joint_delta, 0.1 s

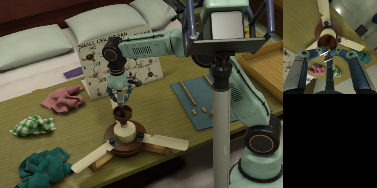R joints -46 24 76 -6 74 -53, 385 382 281, 0 0 -100, -18 98 0, 20, tips 0 -22 147, 8 4 141, -20 11 146. Torso joints 266. Base. Camera -707 728 1290, 70 -28 -65, -42 -91 -6

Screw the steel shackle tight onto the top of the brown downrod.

R503496508499494229485t501510496i501501500m509489495 B500500500
